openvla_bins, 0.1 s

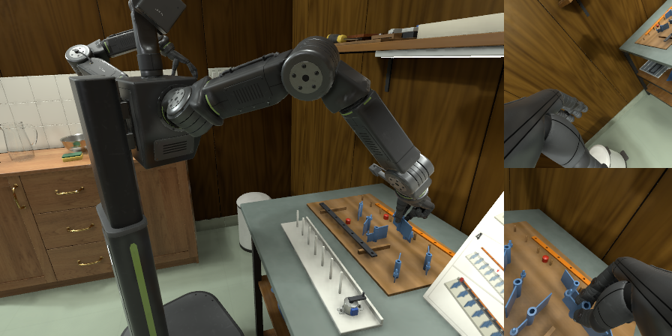R 386 127 737, -9 82 57, 88 -20 42, 6, tips 12 27 105, 19 43 106, 5 47 105, -8 34 53, -18 34 47. L -293 -386 1236, 4 93 36, -98 10 -15, 81, tips 13 10 103, 18 -89 104, 3 -90 105, -11 -90 102, -24 -88 86. Camera 1310, -4 -93 -36

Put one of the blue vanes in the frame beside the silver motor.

121 127 121 128 139 133 0 128 128 128 128 128 128 128 128 128 128 128 128 128 128 128 128 128 128 128 128 128 255 128 128 128 128 128 128 128 128 128 128 128 128 128 128 128
